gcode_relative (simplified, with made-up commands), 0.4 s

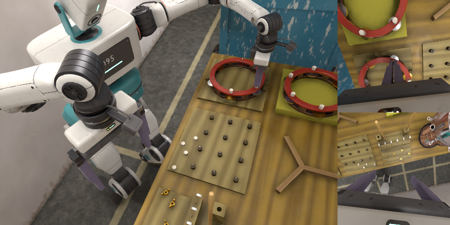R 470 -200 318, 0 0 -100, 0 -100 0, 128. L 460 434 73, 1 0 -100, 37 -93 0, 4. Base. Camera 782 -298 820, -50 41 -76, 72 69 -11

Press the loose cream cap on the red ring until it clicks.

T2 G91 G1 X0.1 Y0.7 Z-16.3 A0.0 B0.0 C0.0 S6.8
